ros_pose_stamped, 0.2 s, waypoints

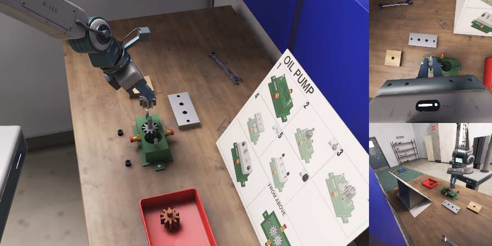R 498 209 136, 48 21 -85, 40 -92 0, 11. Camera 551 -626 830, 3 72 -69, 100 -4 1
pose: {position: {x: 0.4979, y: 0.2090, z: 0.1355}, orientation: {x: -0.943, y: -0.197, z: -0.264, w: 0.054}}
gripper: {position: 0.0112}

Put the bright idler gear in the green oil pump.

pose: {position: {x: 0.5068, y: 0.1628, z: 0.1284}, orientation: {x: -0.949, y: -0.164, z: -0.266, w: 0.045}}
gripper: {position: 0.0003}
